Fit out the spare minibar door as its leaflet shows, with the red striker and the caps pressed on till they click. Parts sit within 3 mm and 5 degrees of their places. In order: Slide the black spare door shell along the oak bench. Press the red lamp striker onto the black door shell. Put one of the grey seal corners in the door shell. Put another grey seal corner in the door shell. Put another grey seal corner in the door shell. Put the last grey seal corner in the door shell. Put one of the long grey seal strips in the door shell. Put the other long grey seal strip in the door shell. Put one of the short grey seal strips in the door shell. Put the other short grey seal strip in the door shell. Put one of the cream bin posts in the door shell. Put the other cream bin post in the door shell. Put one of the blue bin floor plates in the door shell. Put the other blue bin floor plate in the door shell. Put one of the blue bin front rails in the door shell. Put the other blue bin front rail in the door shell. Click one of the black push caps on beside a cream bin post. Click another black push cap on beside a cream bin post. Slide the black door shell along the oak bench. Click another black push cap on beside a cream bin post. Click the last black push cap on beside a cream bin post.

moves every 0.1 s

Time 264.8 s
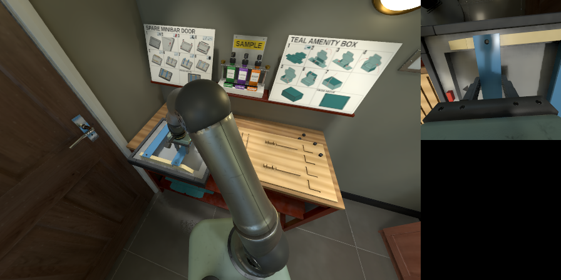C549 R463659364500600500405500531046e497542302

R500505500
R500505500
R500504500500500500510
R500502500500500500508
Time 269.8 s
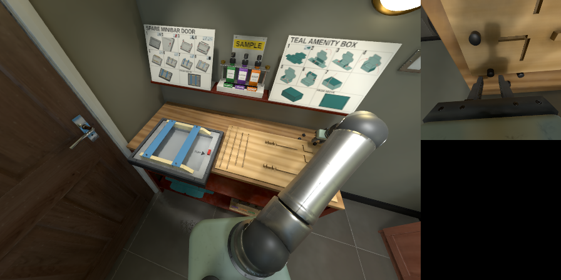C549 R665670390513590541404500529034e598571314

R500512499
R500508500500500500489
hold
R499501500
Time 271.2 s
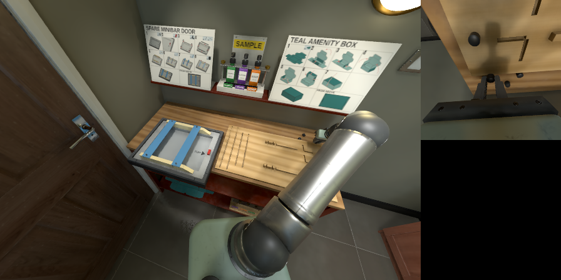C549 R664668390513590542404500529017e598569314

R474470502
R458472506
R448477510
R443484511
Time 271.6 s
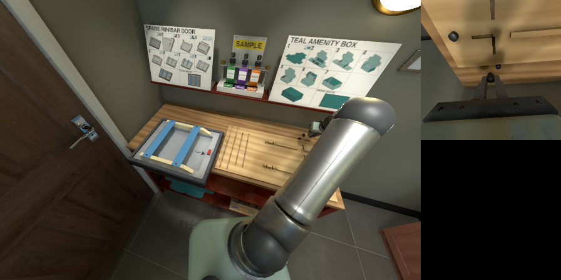C549 R647655392513590542404500530017e586556312

R440490512
R439493513
R439495512
R438497511
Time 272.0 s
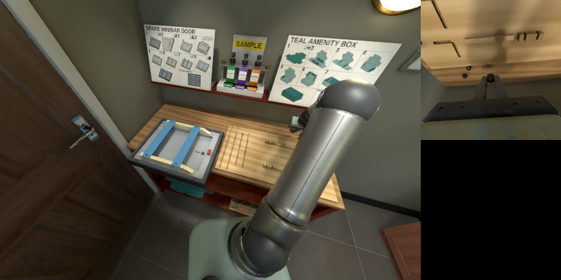C549 R620652398513590542404500530017e570546313

R438498511
R439499511
R439500511
R438500511
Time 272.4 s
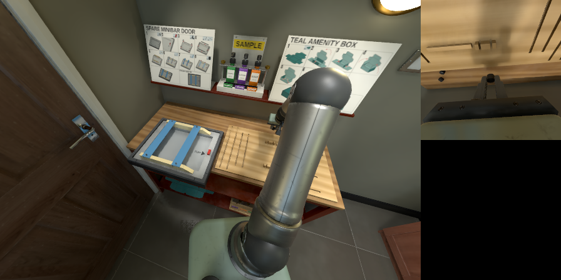C549 R592651403513590542404500530017e553542315

R438500511
R438500511500501500500
R439501511
R439500511e455504503
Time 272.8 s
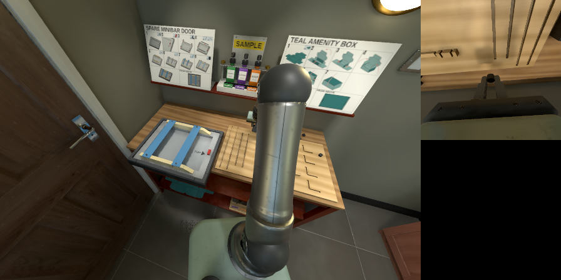C549 R565651408513590542405500530017e535541317

R438500511
R437500511
R439500511
R438500511
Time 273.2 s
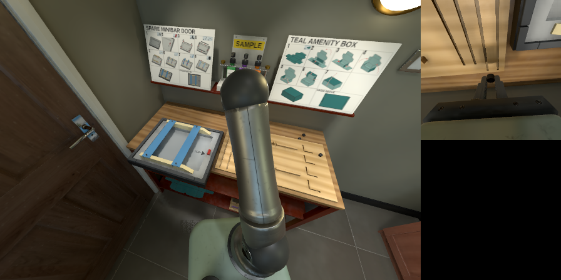C549 R537651413513590541405500531017e516544317

R438500510
R439501510
R439500511
R439500511
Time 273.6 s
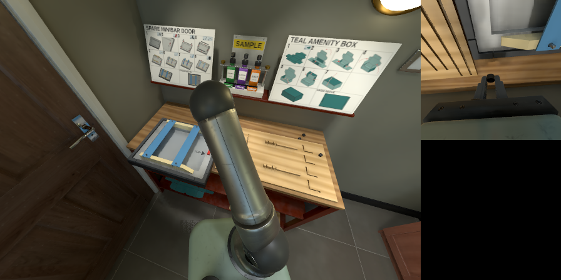C549 R510651417513590541405500531017e499550316

R438500511
R439500511
R438500511
R438500511
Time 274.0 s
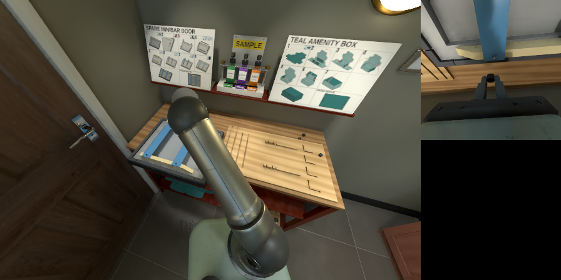C549 R485651422513590541405500531017e486560317

R439500511
R440500510
R445501509
R451501509
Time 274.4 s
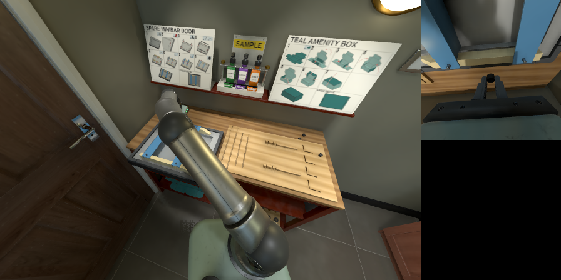C549 R456651427514590541405501531017e476575320

R460500508
R468500506
R478500504
R486500503
